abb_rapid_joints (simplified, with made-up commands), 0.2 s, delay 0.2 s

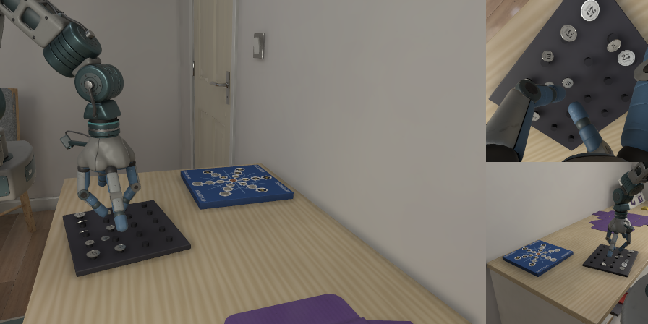R joints 78 -49 11 129 -1 39 -34, 355 -305 70, 1 0 -100, 100 8 1, 13, tips 0 -16 158, 124 0 138, 0 16 157, -124 0 138. Torso joints 548. Base. Camera 321 -1077 403, 38 88 -29, 92 -39 3
MoveAbsJ [78.2,-49.0,11.0,129.4,-0.6,39.2,-33.6], v10, fine, tool0;
g_MoveTo 13.3;
Set_thumb [0.0,-16.0,157.6];
Set_index [124.1,0.0,138.0];
Set_middle [0.0,16.3,157.4];
Set_ring [-124.4,0.0,137.8];
Set_torso [547.7];
Set_base [0.0,0.0,0.0];

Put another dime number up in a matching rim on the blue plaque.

MoveAbsJ [78.7,-49.1,10.7,130.0,0.1,39.1,-34.5], v20, fine, tool0;
g_MoveTo 13.2;
Set_thumb [0.0,-16.4,157.1];
Set_index [124.3,0.0,137.9];
Set_middle [0.0,16.2,157.4];
Set_ring [-123.6,0.0,138.1];
Set_base [0.1,0.0,0.0];
